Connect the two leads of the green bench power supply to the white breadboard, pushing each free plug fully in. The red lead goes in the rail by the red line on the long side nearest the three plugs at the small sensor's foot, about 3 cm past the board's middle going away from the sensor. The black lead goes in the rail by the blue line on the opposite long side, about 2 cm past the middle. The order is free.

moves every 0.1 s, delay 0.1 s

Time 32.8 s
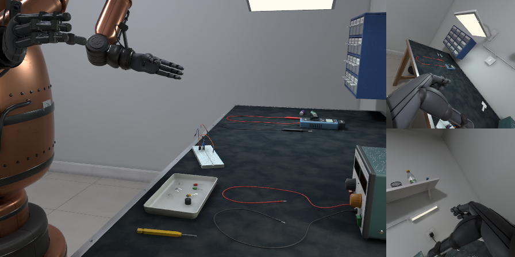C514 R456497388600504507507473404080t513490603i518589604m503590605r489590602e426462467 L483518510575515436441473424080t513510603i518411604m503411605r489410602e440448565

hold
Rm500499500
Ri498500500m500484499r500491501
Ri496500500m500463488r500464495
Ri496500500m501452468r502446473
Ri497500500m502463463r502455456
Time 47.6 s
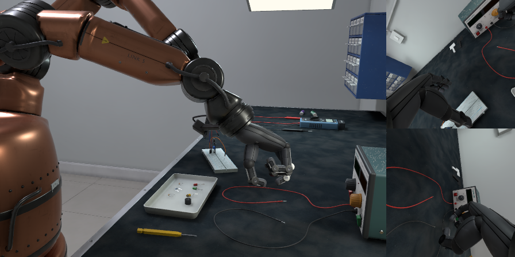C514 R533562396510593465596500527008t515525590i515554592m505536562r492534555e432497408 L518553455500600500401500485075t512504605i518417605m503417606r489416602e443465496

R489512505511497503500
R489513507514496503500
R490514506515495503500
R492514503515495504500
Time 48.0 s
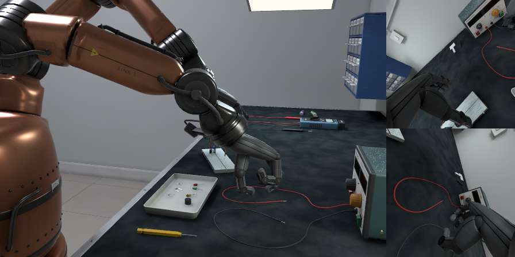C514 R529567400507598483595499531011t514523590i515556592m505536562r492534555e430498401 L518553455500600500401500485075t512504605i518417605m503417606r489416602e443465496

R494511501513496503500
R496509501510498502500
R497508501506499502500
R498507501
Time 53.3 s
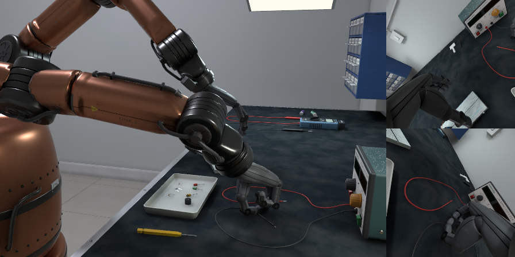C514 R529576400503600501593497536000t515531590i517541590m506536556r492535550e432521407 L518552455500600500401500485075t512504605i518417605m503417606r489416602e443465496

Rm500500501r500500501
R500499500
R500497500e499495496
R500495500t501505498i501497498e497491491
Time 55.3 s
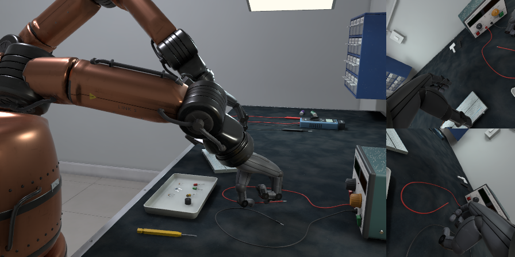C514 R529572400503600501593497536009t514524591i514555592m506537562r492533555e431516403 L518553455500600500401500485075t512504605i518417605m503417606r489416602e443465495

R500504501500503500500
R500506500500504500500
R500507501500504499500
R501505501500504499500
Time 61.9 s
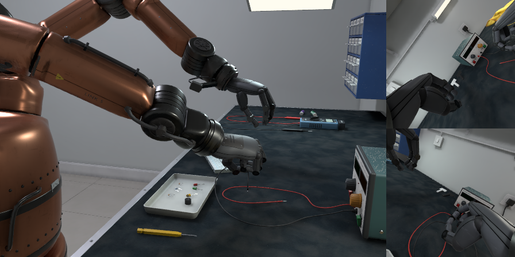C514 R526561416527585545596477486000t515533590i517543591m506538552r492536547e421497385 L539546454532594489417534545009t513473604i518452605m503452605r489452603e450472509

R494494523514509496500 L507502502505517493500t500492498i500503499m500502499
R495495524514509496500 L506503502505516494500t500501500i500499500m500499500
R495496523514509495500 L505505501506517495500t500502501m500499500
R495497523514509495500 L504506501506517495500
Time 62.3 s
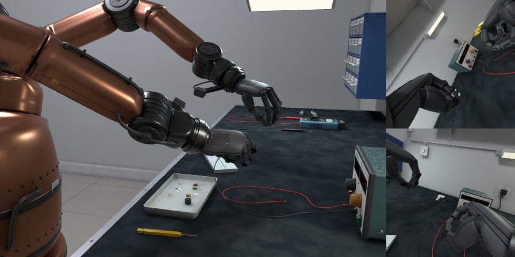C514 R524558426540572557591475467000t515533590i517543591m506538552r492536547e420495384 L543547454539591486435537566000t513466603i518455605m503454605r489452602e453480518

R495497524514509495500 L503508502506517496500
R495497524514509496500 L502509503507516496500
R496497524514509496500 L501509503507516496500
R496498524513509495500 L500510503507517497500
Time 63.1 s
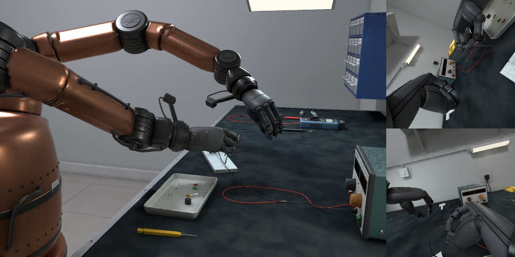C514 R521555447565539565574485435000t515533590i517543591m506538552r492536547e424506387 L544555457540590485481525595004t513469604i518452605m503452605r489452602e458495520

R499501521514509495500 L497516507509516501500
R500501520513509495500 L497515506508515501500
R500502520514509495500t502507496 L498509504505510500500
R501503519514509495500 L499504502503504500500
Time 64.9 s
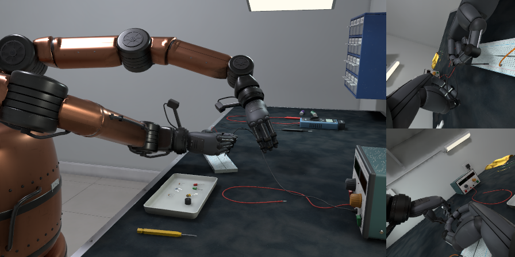C514 R525558466583505555555505416000t515533590i517542591m506538552r492536547e431526407 L543563460536592488509510599004t513469604i518452605m503452605r489452602e460507511

R502503500501500494500
hold
hold
hold
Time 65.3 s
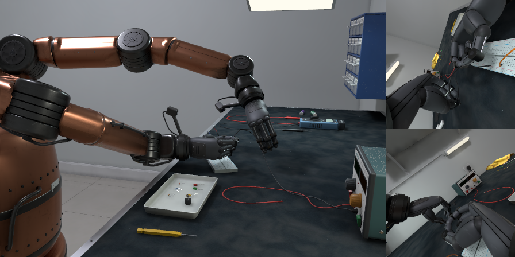C514 R526559466584499555555502416000t515533590i517542591m506538552r492536547e431530409 L543563460536592488509510599004t513469604i518452605m503452605r489452602e460507511

hold
hold
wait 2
L500496500499503498500
L500493500499507496500
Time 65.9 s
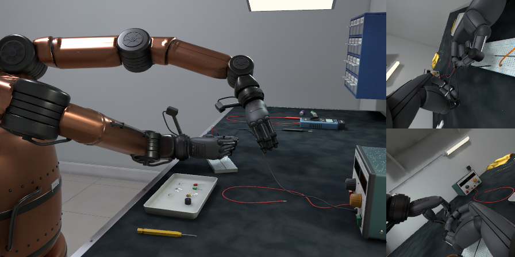C514 R525559466584499555555502416000t515533590i517542591m506538552r492536547e431530409 L543563460537592486510510599004t513469604i518452605m503452605r489452602e460507511

L499491499498510494500
L498490496498512492500
L496490495498512492500
L494491494498512492500
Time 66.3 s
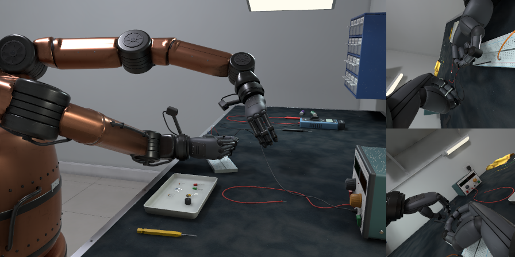C514 R525559466584499555555502416000t515533590i517542591m506538552r492536547e431530409 L543559458543588478526511596004t513469604i518452605m503452605r489452602e460508511

L493491492498513491500
L493492490498513491500
L493494490498511493500
L493496492499508495500
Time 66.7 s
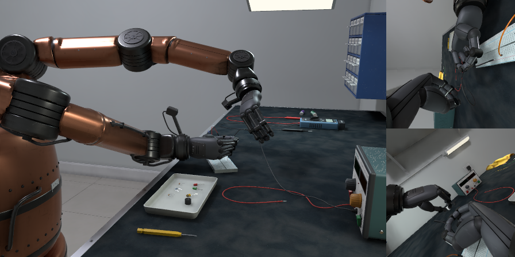C514 R525559466584499555555502416000t515533590i517542591m506538552r492536547e431530409 L540555454549581467544509589004t513469604i518452605m503452605r489452602e460507513

L494497494499506496500
L496497495499504497500
hold
L499499499
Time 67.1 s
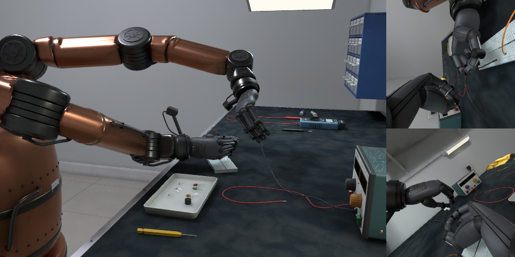C514 R525559466584499555555502416000t515533590i517542591m506538552r492536547e431530409 L538554452550578462552508585004t513469604i518452605m503452605r489452602e460506514

hold
hold
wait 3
R500498500
R500496500
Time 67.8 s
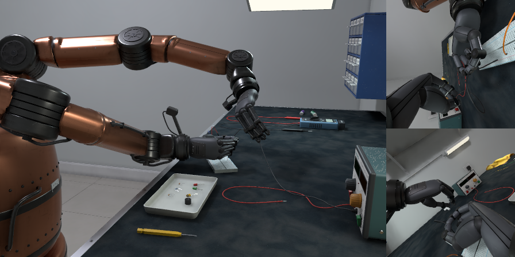C514 R525559466584499555555502416000t515533590i517542591m506538552r492536547e431529409 L538554452550578462552508585004t513469604i518452605m503452605r489452602e460505514

R499496500
hold
R500499500
hold
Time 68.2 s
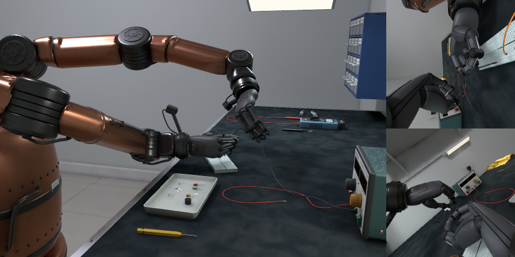C514 R525558466584499555555502416000t515533590i517542591m506538552r492536547e431529408 L538554452550578462552508585004t513469604i518452605m503452605r489452602e460505514

hold
hold
hold
R499499501498500499500
R499498503496500498500
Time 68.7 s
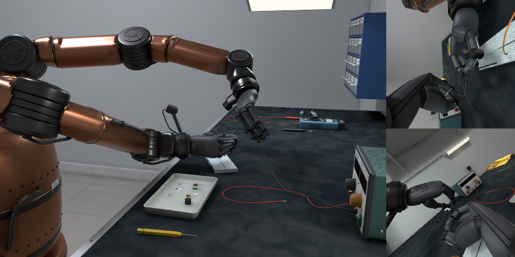C514 R525558466584499555555501416000t515533590i517542591m506538552r492536547e431529409 L538554451550578462552508585004t513469604i518452605m503452605r489452602e460505514

R500498504496500498500
R500499503496500498500
hold
hold
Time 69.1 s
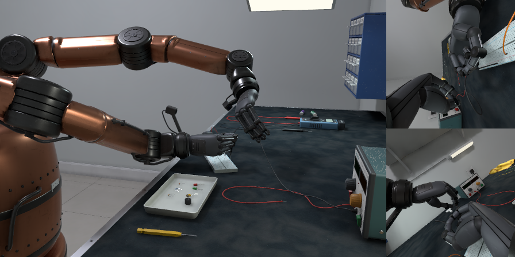C514 R525558467584500555555495416000t515533590i517542591m506538552r492536547e432529410 L538554452550578462552508585004t513469604i518452605m503452605r489452602e460505514

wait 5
R499500501
R499500502
hold
hold
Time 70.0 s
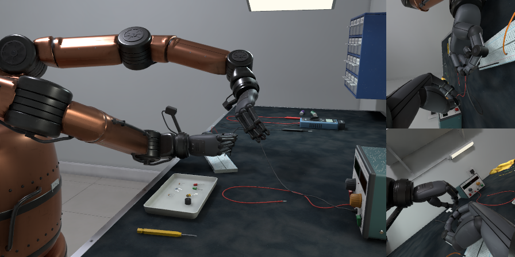C514 R525558468584500555555495416000t515533590i517542591m506538552r492536547e432529410 L538554451550578462552508585004t513469604i518452605m503452605r489452602e460505514

R500500500
hold
hold
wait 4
R500501500
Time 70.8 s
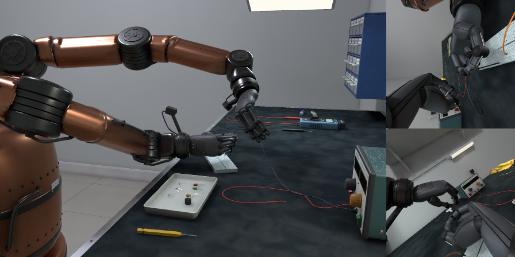C514 R525558468584500555555495416000t515533590i517542591m506538552r492536547e432529410 L538554451550578462552508585004t513469604i518452605m503452605r489452602e460505514

R499501499
R499501499
hold
R500501499
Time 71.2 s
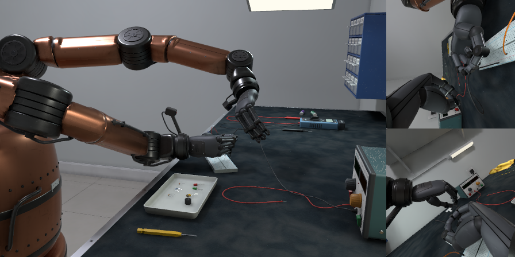C514 R525559468584500555555495416000t515533590i517542591m506538552r492536547e432529410 L538554451550578462552508585004t513469604i518452605m503452605r489452602e460505514

R500501499
R499501499
R499502500
R500499500
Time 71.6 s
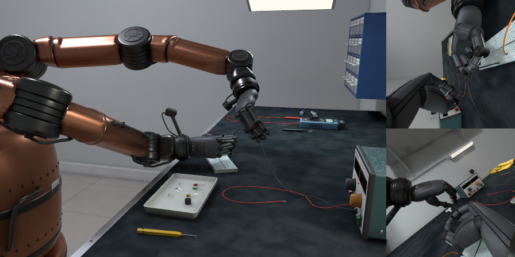C514 R525559467584500555555495416000t515533590i517542591m506538552r492536547e432529410 L538554451550578462552508585004t513469604i518452605m503452605r489452602e460505514

hold
hold
hold
hold
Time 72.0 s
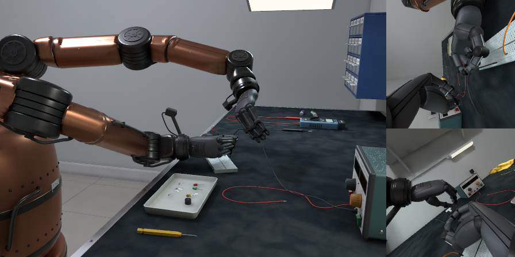C514 R525559467584500555555495416000t515533590i517542591m506538552r492536547e432529410 L538554451550578462552508585004t513469604i518452605m503452605r489452602e460505514

hold
R500499500502500499500
R499498500503500499500
R499498499505499499500
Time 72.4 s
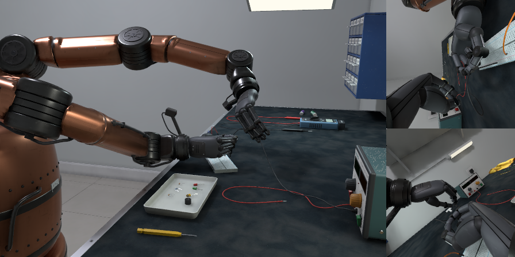C514 R525559467584498555555496416000t515533590i517542591m506538552r492536547e432530410 L538554452550578462552508585004t513469604i518452605m503452605r489452602e460505514

R499498499506499498500
R499500499
hold
hold
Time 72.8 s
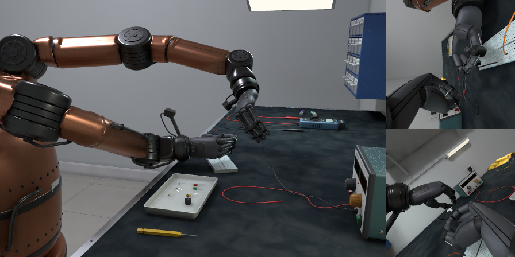C514 R525558467583493555555500417000t515533590i517542591m506538552r492536547e431531410 L538554452550578462552508585004t513469604i518452605m503452605r489452602e460505514

hold
hold
hold
hold
R500499501
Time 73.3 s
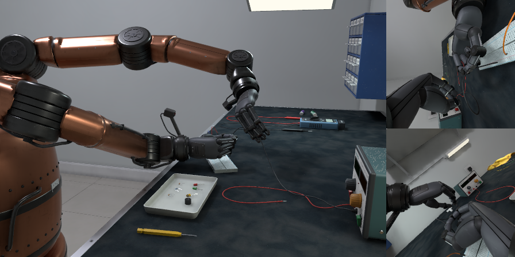C514 R525558467583493555555500417000t515533590i517542591m506538552r492536547e431531410 L538554451550578462552508585004t513469604i518452605m503452605r489452602e460505514

R501500502
hold
hold
hold
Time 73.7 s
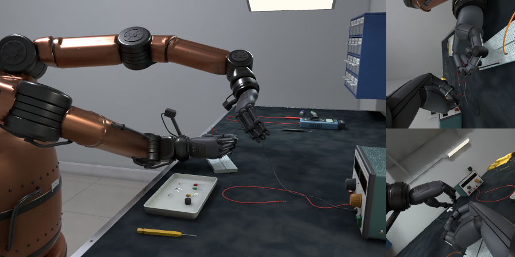C514 R525558467583493555555500417000t515533590i517542591m506538552r492536547e431531410 L538554452550578462552508585004t513469604i518452605m503452605r489452602e460505514

hold
R500499500
hold
hold
hold
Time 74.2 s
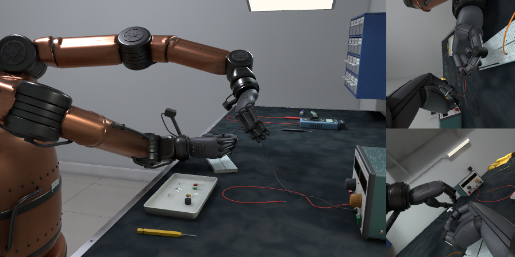C514 R525558467583493555555500417000t515533590i517542591m506538552r492536547e431531410 L538554452550578462552508585004t513469604i518452605m503452605r489452602e460505514

hold
hold
R499500500
hold
R500501499
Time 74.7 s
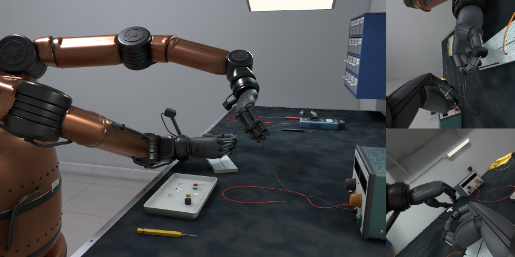C514 R525558467583493555555500417000t515533590i517542591m506538552r492536547e431531410 L538554452550578462552508585004t513469604i518452605m503452605r489452602e460505514

hold
hold
R499500500
R499501500
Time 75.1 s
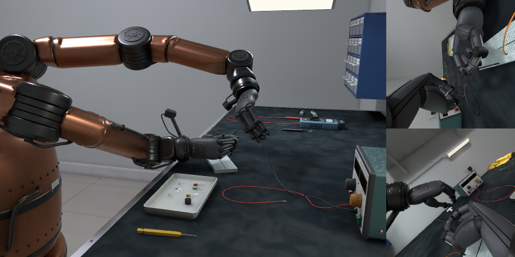C514 R525559467583493555555500417000t515533590i517542591m506538552r492536547e431531410 L538554451550578462552508585004t513469604i518452605m503452605r489452602e460505514

hold
R500500499
R500501499
hold
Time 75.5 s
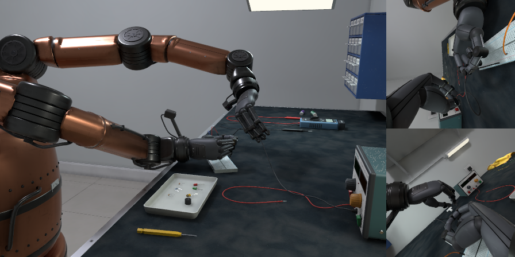C514 R525559467583493555555500417000t515533590i517542591m506538552r492536547e431531410 L538554452550578462552508585004t513469604i518452605m503452605r489452602e460505514

R499501500
R500499500
R500500500
hold
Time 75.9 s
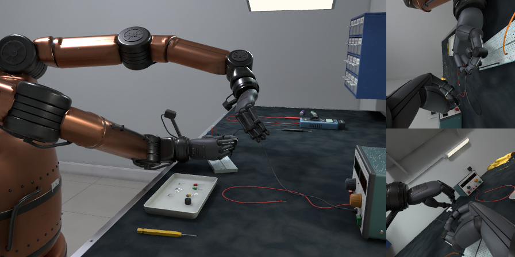C514 R525559467583493555555500417000t515533590i517542591m506538552r492536547e431531410 L538554451550578462552508585004t513469604i518452605m503452605r489452602e460505514

hold
hold
hold
R499499501
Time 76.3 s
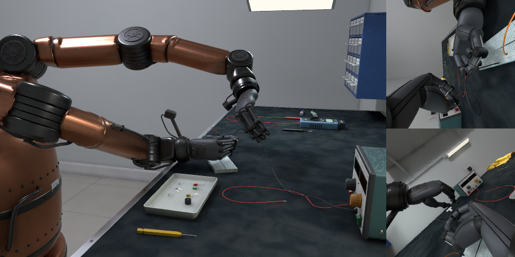C514 R525559467583493555555500417000t516533590i517542591m506538552r492536547e431531410 L538554452550578462552508585004t513469604i518452605m503452605r489452602e460505514

R499498502
hold
hold
hold
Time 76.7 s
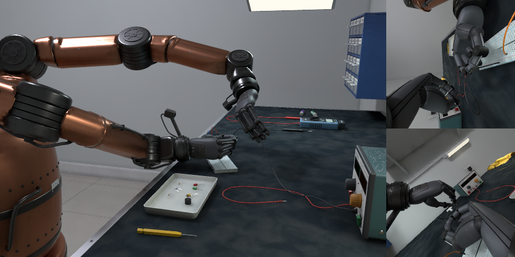C514 R525559467583494555555500417000t516533590i517542591m506538552r492536547e431531410 L538554452550578462552508585004t513469604i518452605m503452605r489452602e460505514

hold
R499499500
hold
hold
hold
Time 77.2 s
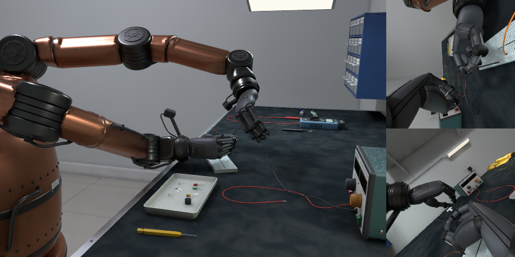C514 R525559467583493555555500417000t516533590i517542591m506538552r492536547e431531410 L538554451550578462552508585004t513469604i518452605m503452605r489452602e460505514

R500499499
hold
hold
hold
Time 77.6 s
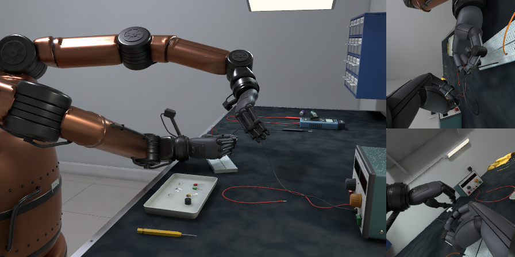C514 R525558467583493555555500417000t516533590i517542591m506538552r492536547e431531410 L538554451550578462552508585004t513469604i518452605m503452605r489452602e460505514

hold
hold
hold
hold
hold
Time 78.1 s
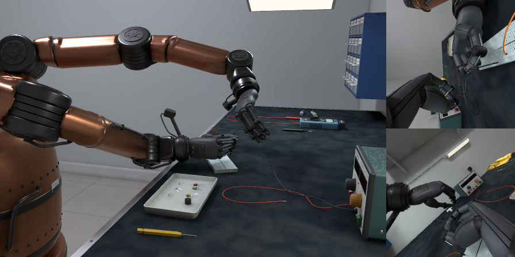C514 R525558467583493555555500417000t516533590i517542591m506538552r492536547e431531410 L538554452550578462552508585004t513469604i518452605m503452605r489452602e460505514

hold
hold
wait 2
R500500500
hold
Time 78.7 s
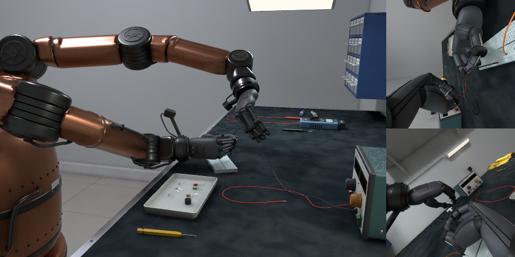C514 R525558467583493555555500417000t516533590i517542591m506538552r492536547e431531410 L538554451550578462552508585004t513469604i518452605m503452605r489452602e460505514

R500500500
R500501500
hold
hold
